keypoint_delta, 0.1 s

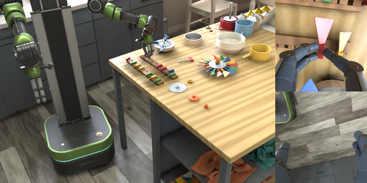R -480 765 1157, 0 100 0, 35 0 -94, 126, tips 0 -75 146, 12 74 147, -12 74 147. L 9 961 1826, 2 100 -3, -54 3 84, 8, tips 0 12 144, 12 -12 146, -12 -13 146. Base. Camera 1810, -3 56 82, 100 6 0

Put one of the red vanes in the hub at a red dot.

R500500500500500500500500500 L503458506505499494495500505t500492497i500507498m500506498 B500500500
